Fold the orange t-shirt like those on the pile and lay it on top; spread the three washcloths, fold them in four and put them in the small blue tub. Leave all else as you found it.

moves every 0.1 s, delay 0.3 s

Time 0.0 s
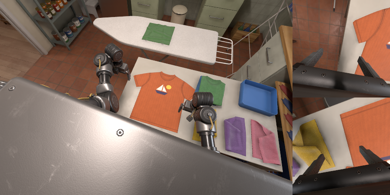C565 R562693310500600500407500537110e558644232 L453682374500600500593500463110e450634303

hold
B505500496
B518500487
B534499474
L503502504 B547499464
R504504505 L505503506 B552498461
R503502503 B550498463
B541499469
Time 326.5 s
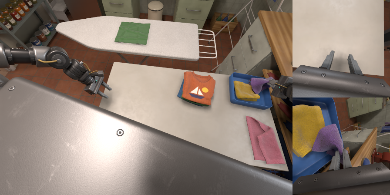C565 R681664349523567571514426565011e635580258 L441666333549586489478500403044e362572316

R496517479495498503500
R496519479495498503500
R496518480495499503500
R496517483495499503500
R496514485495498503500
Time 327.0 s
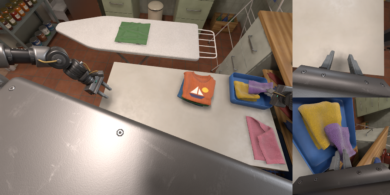C565 R679672337519574565516433572011e639579252 L442666333549586488478500403044e362572316

R496513486495498503500
R498512488496499503500
R499508492
R499503497
hold
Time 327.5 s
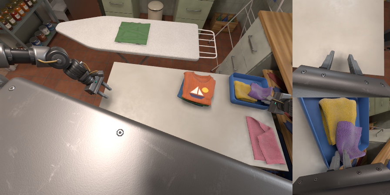C565 R677680329514580559517440578011e639581250 L442666333549586489478500403044e362572316

hold
hold
hold
R500499501
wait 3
R500488503
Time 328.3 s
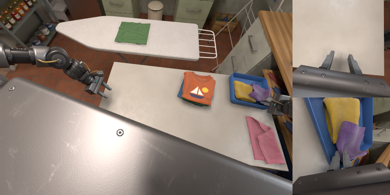C565 R676682327513581558518441579011e639582250 L441666333549586489478500403044e362572316

R501476506502500500500
R502468510502500499500
R503467512503499499500
R502462518504497500500e506476502
R501458522506495500500
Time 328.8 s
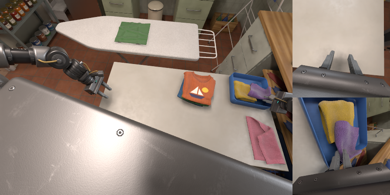C565 R677675329513580559518440578011e640578249 L441666333549586488478500403044e362572316

R499460527507494500500
R498464530507494499500
R496473531507494499500
R495481530506495499500
R493488529505496499500
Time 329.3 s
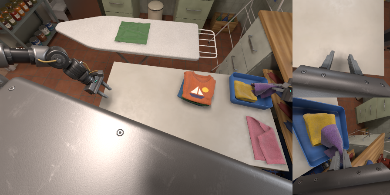C565 R677655340509574567512433573010e643567249 L442666333549586488478500403044e362571316

R491490529505496499500
R489493529505496499500
R490495527504496499500
R493497517
R497499506501499500500
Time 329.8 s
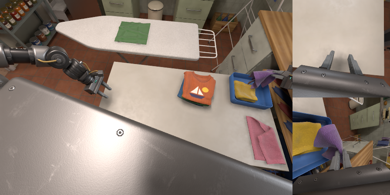C565 R674647355504567574504426567010e639567257 L441666333549587489478500403044e362571316

hold
hold
hold
hold
hold
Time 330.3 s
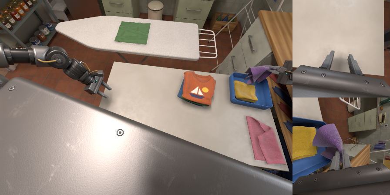C565 R671646362502565576502424565009e636570262 L442666333549586488478500403044e362572316

hold
hold
hold
hold
hold
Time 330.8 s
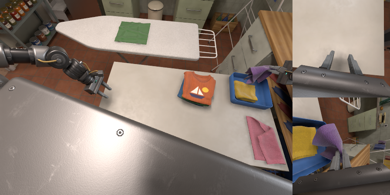C565 R671646361502565576502424565009e636570262 L442666333549586488478500403044e362572316

hold
hold
hold
hold
hold
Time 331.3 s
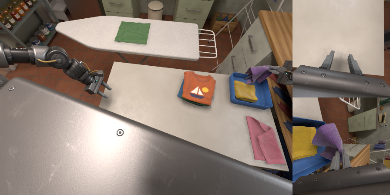C565 R671646361502565576502424565009e636570262 L442666333549586488478500403044e362572316

hold
hold
hold
hold
hold
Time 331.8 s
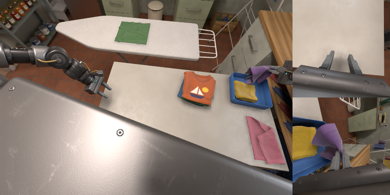C565 R671646361502565576502424565009e636570262 L441666333549586489478500403044e362572316

hold
hold
hold
hold
hold
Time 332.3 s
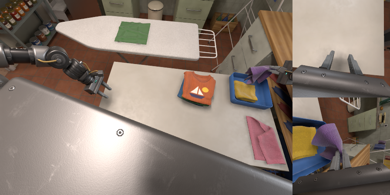C565 R671646361502565576502424565009e636570262 L441666333549586488478500403044e362572316

hold
hold
hold
hold
hold
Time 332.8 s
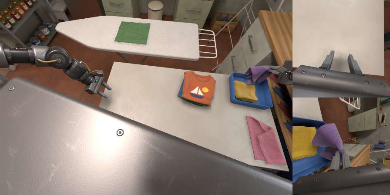C565 R671646361502565576502424565009e636570262 L441666333549586488478500403044e362572316

hold
R492504505
R485508508
R484513508
R491515503
R495519493
R499521484
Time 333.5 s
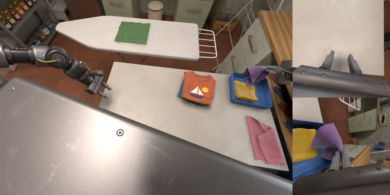C565 R668648363502565576502424565009e635571264 L441666333549587489478500403044e362572316

R501519479
R500515479499500501500
R500512479498500501500
R499511480497500501500
R500511480496500501500
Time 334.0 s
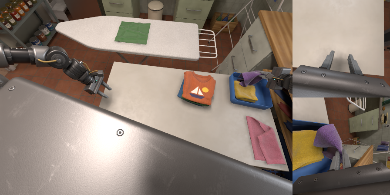C565 R666657359502565576502424565009e635576261 L441666333549586488478500403044e362571316

R500512480496500501500
R501513479495500501500
R501514479495500501500
R500514480495500501500
R500515479495500501500
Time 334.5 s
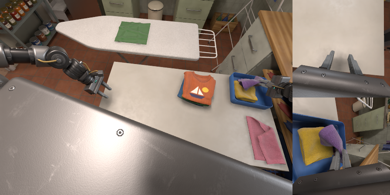C565 R666663349501569572503428569009e638575255 L442666333549586488478500403044e362572316

R500515480495500501500
R500515480495500501500
R500514482495500501500
R500513483495500501500
R500513484495500501500
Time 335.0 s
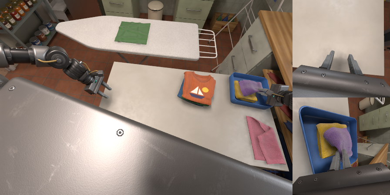C565 R666671338500575566504434575008e640576251 L442666333549586488478500403044e362572316

R500513485495500501500
R500508490
R499503496498500500500
R500500499
hold
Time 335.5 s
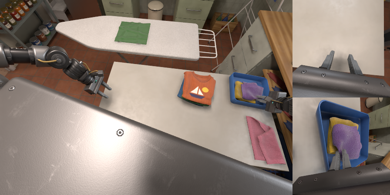C565 R666678330499580560506441580008e641577250 L442666333549586489478500403044e362572316

hold
hold
R500499500500500500504
R500498500500500500516
R500497499
R499496498500500500504
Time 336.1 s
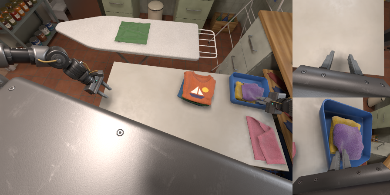C565 R666678329499581558506442581008e641577250 L442666333549586489478500403044e362572316

R498493495
R498489492
R498486489
R498485488500501501505
R499485492499506504500
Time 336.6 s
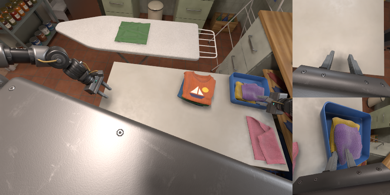C565 R665676327499581559506442581026e642575248 L441666333549586488478500403044e362571316

R499486497498511507500
R499487499497514508500
R499486500497515508504
R500487499497515508500
R500486499497515509500
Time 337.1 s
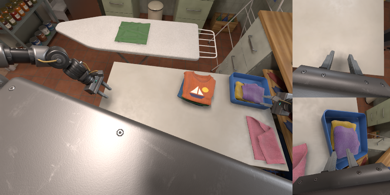C565 R665669323500582557518444581031e646568242 L441666333549586489478500403044e362572316

R499487499497515509500
R499487500497516509503
R500488500497515508500
R500487499497515508500
R499487500497515508500
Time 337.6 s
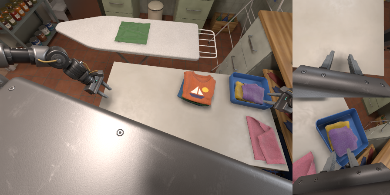C565 R664662323502585553547453574038e647562240 L441666333549586489478500403044e362572316

R499489500497514508500
R499493501498509505500
R500497500499504502503
hold
hold
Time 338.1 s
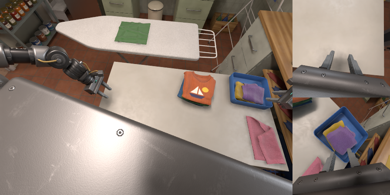C565 R664656323503588548571465561038e648559240 L442666333549586489478500403044e362572316

hold
hold
hold
R497502483498505502500
R494503466495510504500
R494504457494513505500
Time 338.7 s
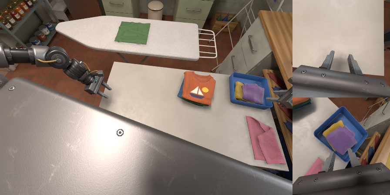C565 R664655323503588547572465560041e648559240 L442666333549586489478500403044e362572316

R494504457494513505500e506495475
R494505459494513505500e505496478
R494506461494513505500e504497479
R493508460494513505500
R494507461494513505500
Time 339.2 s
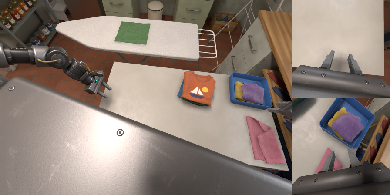C565 R661657306505592539584475548041e650557230 L441666334549586489478500403044e362572316

R495507461494513505500
R495508461493513505500
R494508463493513504500
R494509464493513503500
R495510464493513503500
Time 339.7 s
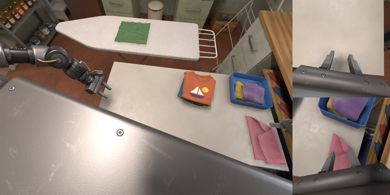C565 R658661285505596528595487528041e652556218 L442666333549586489478500403044e362571316

R496510464493513503500
R496511464493513503500
R496512465493513503500
R495513466493513503500
R495513466493513503500
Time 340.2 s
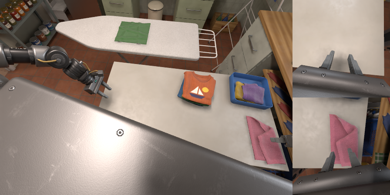C565 R655666266504599515600495506041e652557209 L442666333549586489478500403044e362571316

R496514467493513503500
R497514469494512502500
R498509481496507501500
R499503493
hold
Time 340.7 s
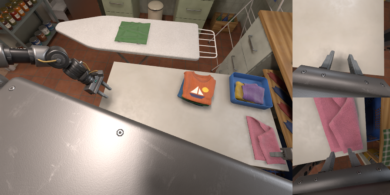C565 R653673249501600502599500483041e651559204 L442666333549586488478500403044e362571316

R500499501500500500500
hold
R501507497500500499496
R502520492499500497500
R502531489499500496494
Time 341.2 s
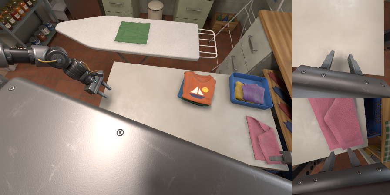C565 R653674245500600500598500479041e651560203 L442666333549586488478500403044e362571316

R503534488499500496500
R502526490499500496500
R501513495
hold
hold
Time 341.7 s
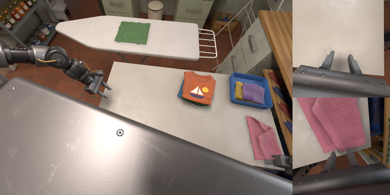C565 R654686241505600498598494479035e651564207 L441666333549587488478500403044e362571316

hold
R500502500
R500504500
R500506500
R500505500
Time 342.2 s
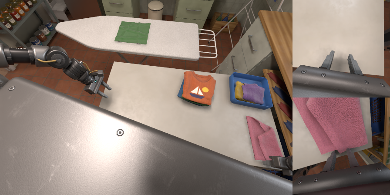C565 R654688241507600498597493479035e651566208 L442666333549586489478500403044e362571316

hold
R500503499500500500497
R500503499500500501509
R500502499500500501500
hold
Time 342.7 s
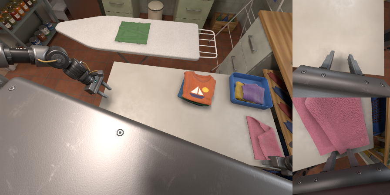C565 R654690241507600499597492479035e651567209 L442666333549586489478500403044e362571316

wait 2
R501503499500500501496
R501503499500500501492
R501502499
R501503499499500501496
hold
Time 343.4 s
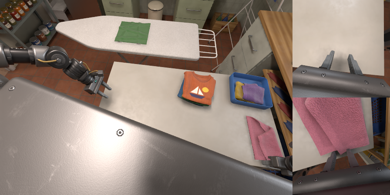C565 R654690241507600499597493479031e651567208 L442666333549586488478500403044e362571316

R501503498500500500495
R502503498
R502503498500500501495
R502503498
R502503498499500501493
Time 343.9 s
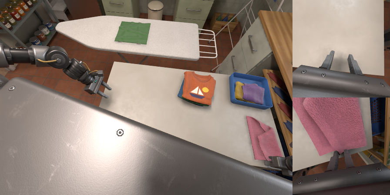C565 R655690240507600499597493479019e651567208 L442666333549586489478500403044e362571316

R502503498499500500493
R502503499
hold
R503504499
Re499504498
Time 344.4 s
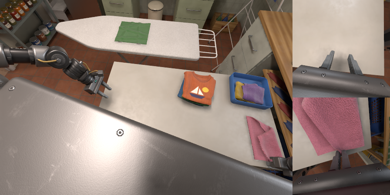C565 R656689240507600499597493479007e651567208 L442666333549586489478500403044e362571316

hold
hold
hold
R503491500
R504479501
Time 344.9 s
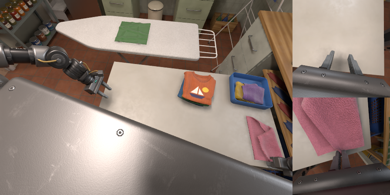C565 R656690240507600499597493479006e651568207 L442666333549586489478500403044e363572316

R503472503
R502470503500500500495
R502469503
R502471503
R501483502
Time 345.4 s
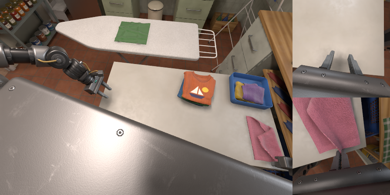C565 R656683240507600499597493479004e650564203 L441666333549587488478500403044e362571316

R501494501
hold
hold
hold
hold
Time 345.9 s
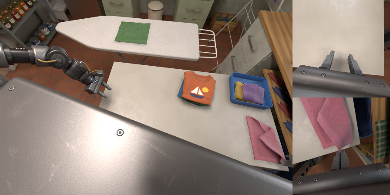C565 R658672242507600499597493479003e651560198 L442666333549586489478500403044e362571316

hold
hold
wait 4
R502486508500500501500
R503471517500500502500
R502462522500500502500
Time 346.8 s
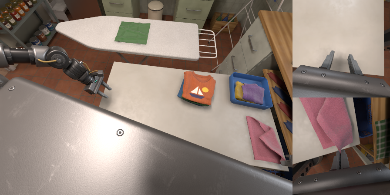C565 R658672242507600499597493479003e651560198 L441666333549586489478500403044e362572316

R499463521500500502500
R497464521
R496465520500500502500
R496465520500500502500
R495466518500500502500e502489509
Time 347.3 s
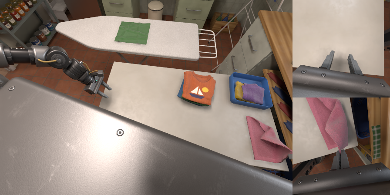C565 R658658249504600499598496479003e651556198 L442666333549586488478500403044e362572316

R493467517500500502500e502488510
R491468516500500502500
R488467517
R485466517e500484513
R480464517e500480516
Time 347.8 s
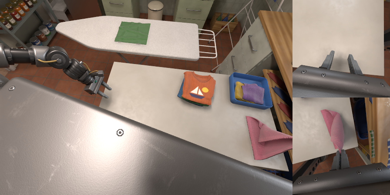C565 R656641259501600500598499479003e652552202 L441666333549586489478500403044e362572316

R475463517e499473517
R470464517e497468520
R468465518e496468521
R465468518e494466522
R464474516e492463521
